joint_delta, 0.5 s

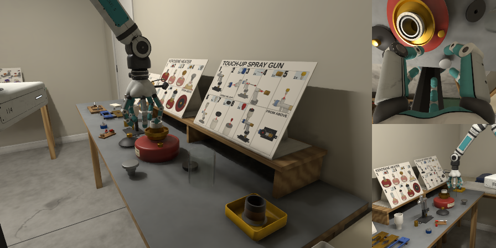R joints -21 24 120 0 35 143, 481 160 172, 0 0 -100, -54 -84 0, 76, tips 0 -45 146, 44 -14 146, 27 38 146, -27 38 146, -44 -14 147. Torso joints 779. Camera 454 -646 402, 22 93 -30, 97 -23 -1

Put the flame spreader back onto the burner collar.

R568529612498360433495t500502501i498500500m499498500r501498500l502501500
